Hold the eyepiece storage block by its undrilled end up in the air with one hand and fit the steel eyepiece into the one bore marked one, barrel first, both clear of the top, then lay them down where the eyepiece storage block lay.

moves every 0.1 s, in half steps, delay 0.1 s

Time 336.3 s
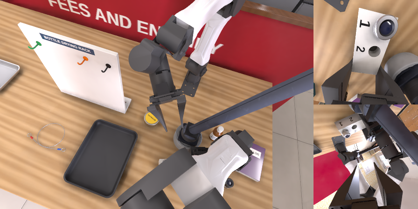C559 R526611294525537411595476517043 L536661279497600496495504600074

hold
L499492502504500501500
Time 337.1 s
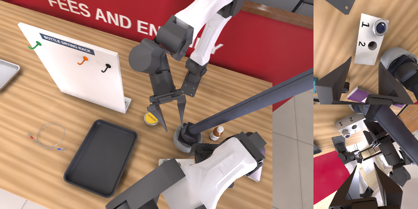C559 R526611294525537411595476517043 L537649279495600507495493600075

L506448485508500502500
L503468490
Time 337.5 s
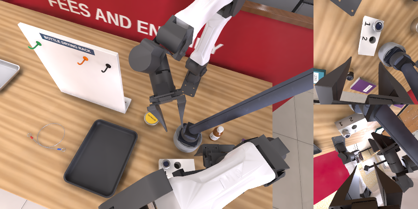C559 R526611294525537411595476517043 L538640276494599511496489599075

L500498500
hold
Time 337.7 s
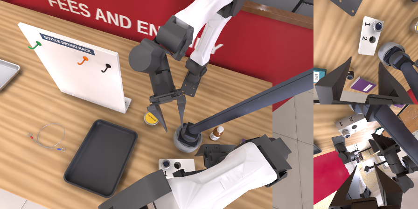C559 R526611294525537411595476517043 L538640276494599511496489599075

hold
hold
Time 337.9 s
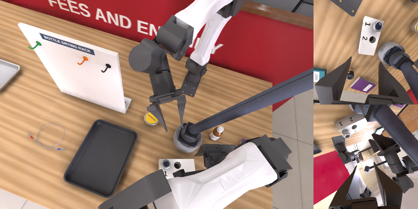C559 R526611294525537411595476517043 L538640276494599511496489599075

hold
hold
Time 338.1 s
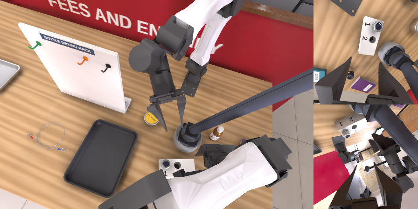C559 R526611294525537411595476517043 L538640276494599511496489599075

hold
hold
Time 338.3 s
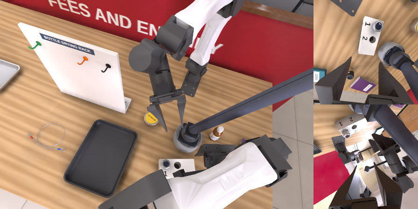C559 R526611294525537411595476517043 L538640276494599511496489599075

done
